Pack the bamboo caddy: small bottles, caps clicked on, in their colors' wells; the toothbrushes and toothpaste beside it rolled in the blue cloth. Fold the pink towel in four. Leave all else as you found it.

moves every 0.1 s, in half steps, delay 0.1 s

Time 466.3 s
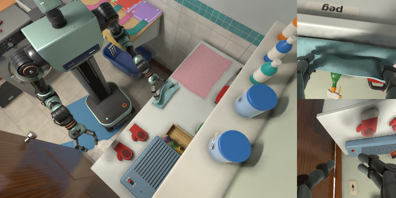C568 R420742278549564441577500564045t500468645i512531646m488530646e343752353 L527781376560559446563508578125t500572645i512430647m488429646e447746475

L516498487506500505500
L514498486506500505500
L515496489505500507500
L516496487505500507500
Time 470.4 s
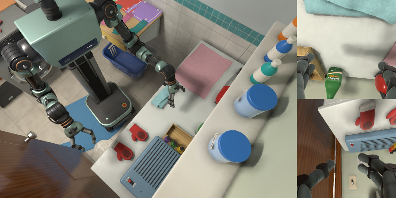C568 R420731278549564441577500564045t500468645i512531646m488530646e343740353 L550766357537586465562505578125t500572645i512430647m488429646e479734437

hold
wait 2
L497498503
L496498505 B501500500
L495496506 B503500500
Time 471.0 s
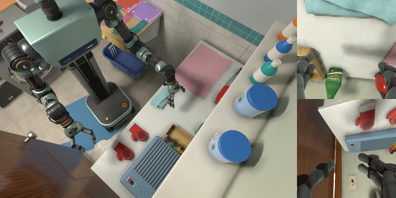C568 R420731278549564441577500564045t500468645i512531646m488530646e343740353 L550766357537586465562505578125t500572645i512430647m488429646e479734437

L494498508 B505500500
L492500509 B506500500
L491500511 B507500500
L488498514 B508500500
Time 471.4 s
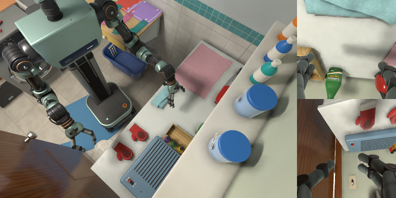C568 R422731276549564441577500564045t500468645i512531646m488530646e344740352 L550766357537586465563505578125t500572645i512430647m488429646e479735437

L486496517 B509500500
L485498518 B510500500
L485498518 B511500500
L483498520 B513500500
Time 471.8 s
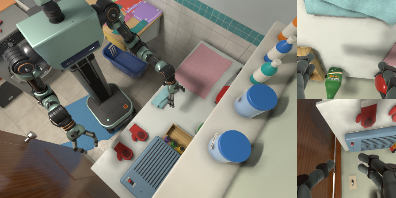C568 R424731274549564441577500564045t500468645i512531646m488530646e346740349 L550766357537586465562505578125t500572645i512430647m488429646e481735438

L482498521 B514500500
L481498523 B514500500
L479498525 B515500500
L478498526 B516500501
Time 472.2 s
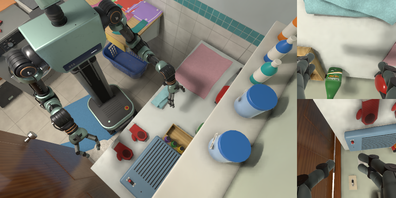C568 R428731269549564441577500564045t500468645i512531646m488530646e350740345 L550766357537586465562505578125t500572645i512430647m488429646e483736440

L479498525 B516500501
L478498526 B516500500
L475498526 B516500500
L477498528 B517500500
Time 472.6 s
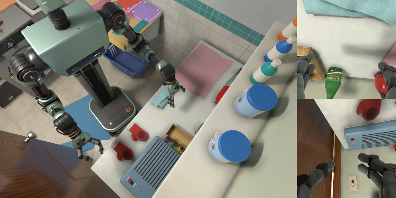C568 R432731264549564442576500564045t500468645i512531646m488530646e355740339 L550766358537586465562505578125t500572645i512430647m488429646e486735442

L477498528 B517500500
L478498526 B517500500
L477500528 B517500500
L478500526 B516500500
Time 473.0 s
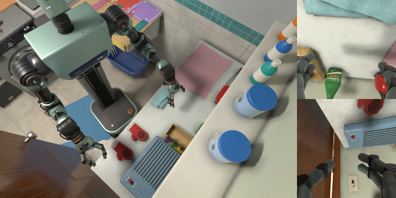C568 R437731258549564442576500564045t500468645i512531646m488530646e359740334 L550765358537586465562505578125t500572645i512430647m488429646e489734445

L477498525 B516500500
L477496525 B516500500
L481498523 B515500500
L481498523 B515500501
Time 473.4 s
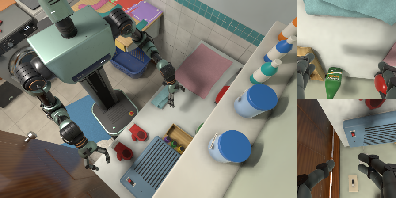C568 R442731253549564441576500564045t500468645i512531646m488530646e364740328 L550766358537586465562505578125t500572645i512430647m488429646e493731447

L481498523 B514500501
L482498521 B514500500
L483498520 B512500500
L482498519 B511500500
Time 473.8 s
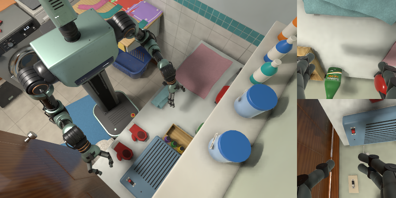C568 R446731248549564442576500565045t500468645i512531646m488530646e368740324 L551766358537586465562505578125t500572645i512430647m488429646e497727450

L484498516 B510500500
L487498515 B509500500
L488498514 B508500500
L491498511 B507500500
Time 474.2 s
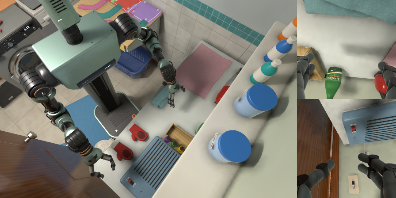C568 R449731245549564442576500565045t500468645i512531646m488530646e371740320 L550766358537586465562505578125t500572645i512430647m488429646e500724452

L491498508 B506500500
L494498508 B504500500
L495498506
B501500500
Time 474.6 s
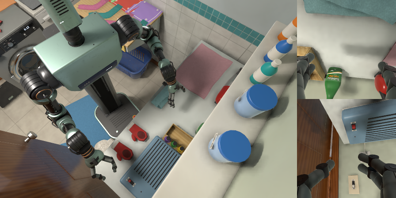C568 R450731243549564442576500565045t500468645i512531646m488530646e373740318 L551766357537586465562505578125t500572645i512430647m488429646e502722453

hold
hold
hold
L495498503503508500500t500499500
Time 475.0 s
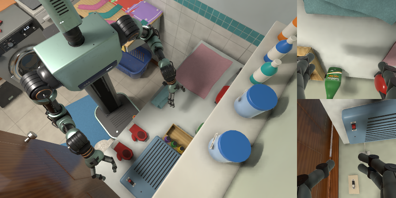C568 R450731243549564442576500565045t500468645i512531646m488530646e373740318 L550766358537586465562505578125t500572645i512430647m488429646e503722453

L488498508508514499500m500501500
L484498513513522500500t500495501i500502500m500504501
L483498514514526502500t500499500i500499500m500501500
L483498514516530500500t500496501i500502501m500503501
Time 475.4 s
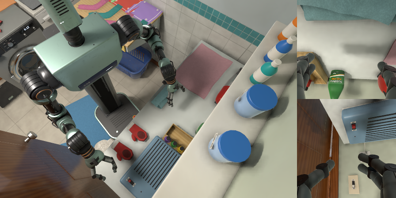C568 R451731243549564442576500565045t500468645i512531646m488530646e373740318 L549766359534588466569501572123t500570646i512430647m488431647e504720454

L483498514517530501500t500500499i500501500m500500499
L483500514517530501500t500497501i500503501m500503501
L481500513517530501500t500501499i500501499m500500499
L481500513517532501500t500498501i500501500m500502501
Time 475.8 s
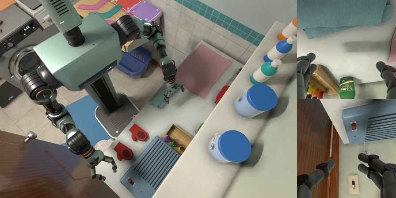C568 R451731243549564442576500565045t500468645i512531646m488530646e373740318 L545766362526592471584494554118t500568646i512432648m488433647e508717455

L481500513517532501500t500494501i500503501m500505501
L484500513517530501500t500499500i500499500m500501500
L485500511517530501500t500496501i500503501m500503501
L485502511518530500500t500502499i500498499m500499499
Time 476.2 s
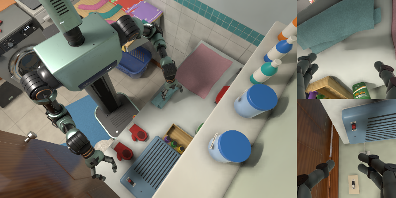C568 R450731243549564442576500565045t500468645i512531646m488530646e373740318 L541766365519596477594489532112t500564647i512434648m488436648e508718454

L485502511517530501500t500496500i500502500m500503500
L484502513516530500500t500502499i500498499m500499499
L484502513516532500500t500496500i500503500m500503500
L485504511513534503500t500503499i500501499m500498499
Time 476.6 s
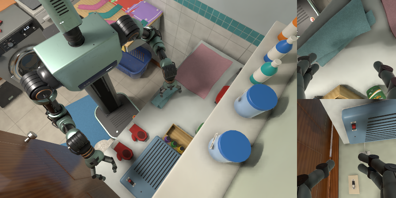C568 R451731243549564442576500565045t500468645i512531646m488530646e373740318 L539767367514598486599487509110t500563646i512434648m488437647e506722450

L488506511510532503500t500502499i500502499
L488508511507534504500
L488510511507534504500t500501500i500499500m500501500
L488512511509534505500i500501500m500501500
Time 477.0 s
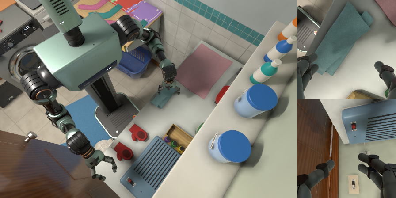C568 R450731243549564442576500565045t500468645i512531646m488530646e373740318 L536769369509599491598489482112t500565645i512436647m488436646e504724449

L487514510508534506500t500499500i500501500
L488514511506534505500t500495501i500504501m500503501
L489516509507532504500t500498500i500501500m500501500
L491516508507530504500t500497501i500502501m500504501
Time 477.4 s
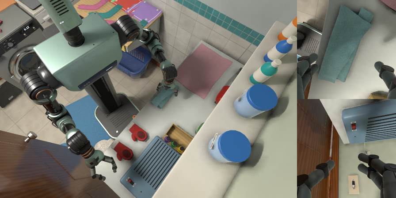C568 R450731243549564442576500565045t500468645i512531646m488530646e373740318 L533772372503600495590495457110t500564646i512437647m488437647e503725448

L492514506507526504500t500494501i500505501m500506501
L494510508506520502500t500501500i500500499m500499500
L493506505503516503500t500502499i500499499
L496504505
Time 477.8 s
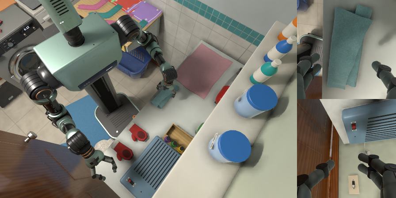C568 R450731243549564442576500565045t500468645i512531646m488530646e373740318 L532775373500600500580500441101t500559647i512441648m488441647e499728445

L499500502
hold
hold
L497522500m500501500
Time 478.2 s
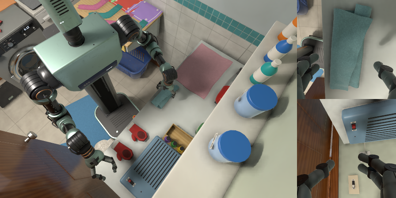C568 R450731243549564442576500565045t500468645i512531646m488530646e373740318 L532776373500600500578500438108t500563645i512438647m488438647e499728445

L497546500t500499500i500501500m500499500
L499556502501500498500m500501500
L499550502
L497532500
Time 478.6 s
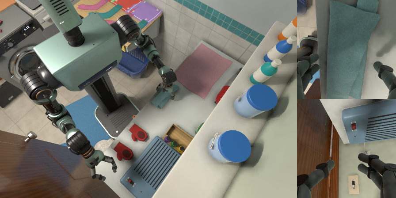C568 R450731243549564442576500565045t500468645i512531646m488530646e373740318 L532786373500600500578500438107t500562645i512439647m488438647e494731443

L497508500498500499500
L500498500
hold
L499498502
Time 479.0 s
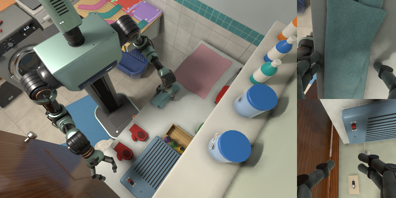C568 R450731243549564442576500565045t500468645i512531646m488530646e373740318 L532788373500600500578500438106t500562645i512439647m488439647e491732442

hold
Lt500492500i500509500m500507500
Lt500497500i500502500m500501500
Lt500495501i500504501m500503501
Lt500499500i500505500m500504500
Lt500498500i500505500m500504500
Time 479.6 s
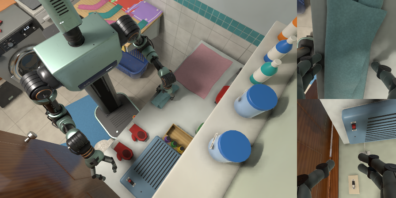C568 R450731243549564442576500565045t500468645i512531646m488530646e373740318 L532788373500600500578500438099t500558646i512443647m488441647e491732442

hold
Lt500497500i500503500m500503500
Lm500504500
Lt500497500
Lt500499500i500500499m500499500
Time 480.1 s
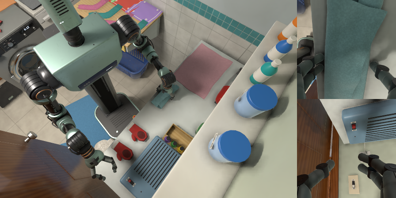C568 R450731243549564442576500565045t500468645i512531646m488530646e373740318 L532788373500600500578500438090t500555646i512449647m488447647e491732442

Lt500496500i500504500m500502500
Lt500492500i500508500m500506500
Lt500488500i500510500m500509500
Lt500490500i500509500m500509500
Lt500491500i500508500m500508500
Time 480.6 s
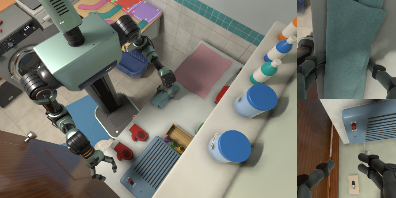C568 R450731243549564442576500565045t500468645i512531646m488530646e373740318 L532788373500600500578500438076t500547646i512455647m488452647e491732442

Lt500493499i500507499m500507499
Lt500493499i500507499m500507499
Lt500490498i500511499m500510499
Lt500490498i500511499m500510499
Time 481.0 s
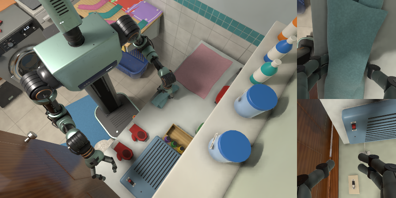C568 R450731243549564442576500565045t500468645i512531646m488530646e373740318 L532788373500600500578500438058t500538645i512463646m488461646e491732442

Lt500490498i500510499m500509499
Lt500491499i500509499m500509499
Lt500492499i500508499m500508499
Lt500493500i500507500m500508500
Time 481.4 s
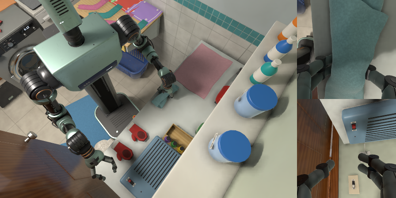C568 R450731243549564442576500565045t500468645i512531646m488530646e373740318 L532788373500600500578500438038t500527643i512474645m488471645e491732442

Lt500494500i500507500m500507500
Lt500494499i500507499m500506499
Lt500492499i500508499m500506499
Lt500492498i500508499m500506499
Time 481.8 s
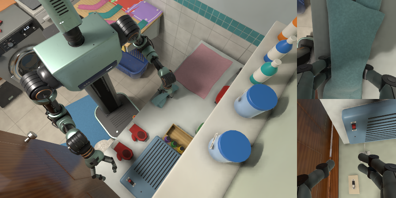C568 R450731243549564442576500565045t500468645i512531646m488530646e373740318 L532788373500600500578500438030t500524644i512478646m488477646e491732442

hold
Lt500492498i500508498m500506499
Li500509498
Lt500492498
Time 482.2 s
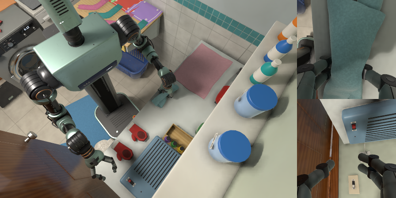C568 R450731243549564442576500565045t500468645i512531646m488530646e373740318 L532788373500600500578500438026t500523644i512480646m488479645e491732442

Lt500491498
Lm500505499
hold
L499492502i500509498m500506499
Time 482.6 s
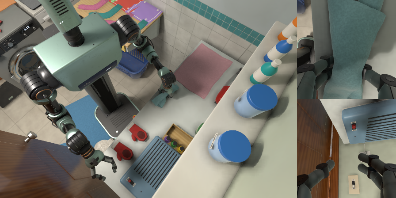C568 R450731243549564442576500565045t500468645i512531646m488530646e373740318 L532788373500600500578500438025t500522644i512479647m488480645e491732442

L499484502i500510497
L499478502t500491497
L499472502m500507498
L499466502t500490497
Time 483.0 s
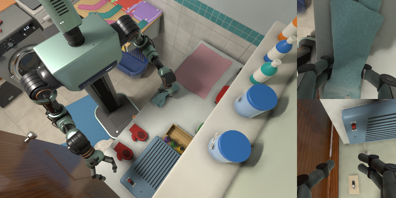C568 R451731243549564442576500565045t500468645i512531646m488530646e373740318 L532786373500600500578500438024t500522645i512481647m488480646e492732442

L500464500
L501464498
L503466497
L501476498
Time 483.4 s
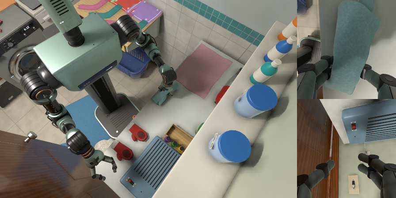C568 R450731243549564442576500565045t500468645i512531646m488530646e373740318 L532779373501600500578499438024t500522645i512481647m488480646e497729444

hold
hold
hold
hold
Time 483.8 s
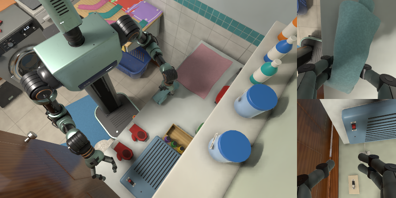C568 R451731243549564442576500565045t500468645i512531646m488530646e373740318 L532776373500600500578500438024t500522645i512481647m488480646e499729444

hold
hold
hold
hold
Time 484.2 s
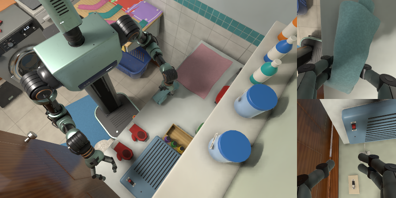C568 R450731243549564442576500565045t500468645i512531646m488530646e373740318 L532776373500600500578500438024t500522645i512481647m488480646e499729444

hold
hold
hold
hold
hold
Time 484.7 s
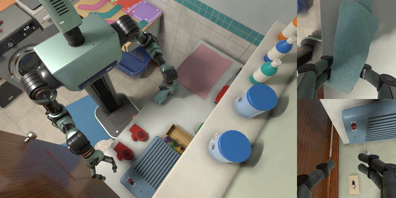C568 R450731243549564442576500565045t500468645i512531646m488530646e373740318 L532776373500600500578500438024t500522645i512481647m488480646e499729444

hold
hold
hold
hold
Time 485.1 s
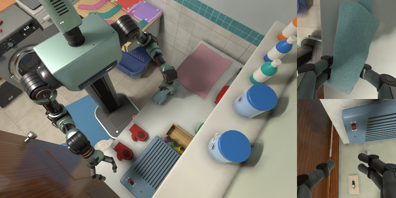C568 R450731243549564442576500565045t500468645i512531646m488530646e373740318 L532776373500600500578500438024t500522645i512481647m488480646e499729444

hold
hold
hold
hold
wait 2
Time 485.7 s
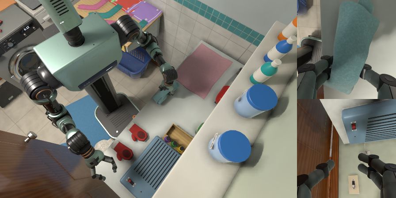C568 R450731243549564442576500565045t500468645i512531646m488530646e373740318 L532776373500600500578500438024t500522645i512481647m488480646e499729444

hold
hold
hold
hold
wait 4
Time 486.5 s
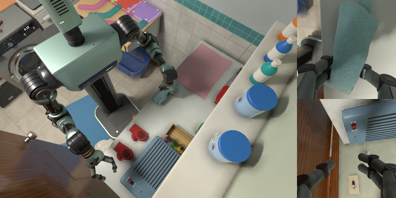C568 R450731243549564442576500565045t500468645i512531646m488530646e373740318 L532776373500600500578500438024t500522645i512481647m488480646e499729444

hold
hold
hold
hold
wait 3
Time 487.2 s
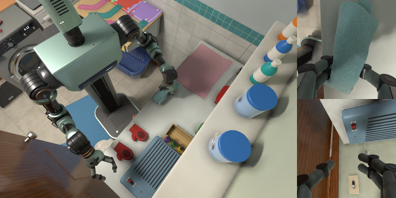C568 R450731243549564442576500565045t500468645i512531646m488530646e373740318 L532776373500600500578500438024t500522645i512481647m488480646e499729444

hold
hold
hold
hold
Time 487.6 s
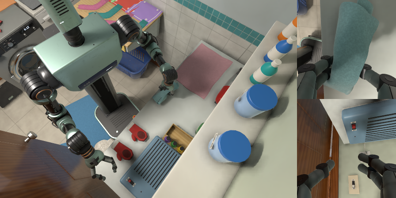C568 R450731243549564442576500565045t500468645i512531646m488530646e373740318 L532776373500600500578500438024t500522645i512481647m488480646e499729444

hold
hold
hold
hold
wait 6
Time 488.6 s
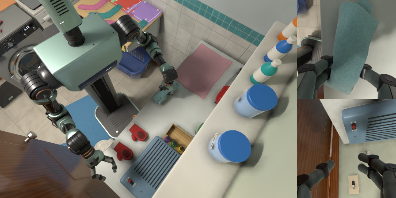C568 R450731243549564442576500565045t500468645i512531646m488530646e373740318 L532776373500600500578500438024t500522645i512481647m488480646e499729444

hold
hold
hold
hold
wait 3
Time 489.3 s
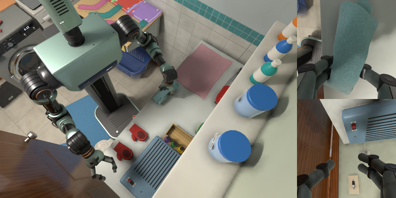C568 R450731243549564442576500565045t500468645i512531646m488530646e373740318 L532776373500600500578500438024t500522645i512481647m488480646e499729444

hold
hold
hold
hold
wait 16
